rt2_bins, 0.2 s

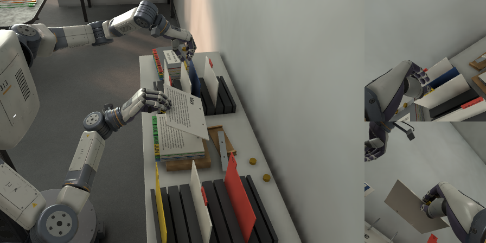R 569 41 214, 95 15 -28, 24 21 95, 0, tips 16 41 124, 21 55 126, 4 52 125, -12 50 121, -27 50 109. L 623 337 214, 19 3 -98, -96 -18 -19, 9, tips 15 -35 124, 21 -59 125, 4 -59 125, -12 -60 122, -28 -62 109. Base. Camera 644 -739 818, -2 76 -65, 100 3 0

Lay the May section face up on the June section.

0 117 140 109 131 111 126 254 128 128 128 128 128 128 128 128 128 128 128 128 128 128 128 129 131 121 128 131 129 230 128 128 128 128 128 128 128 128 128 128 128 128 128 128 128 128 128 128
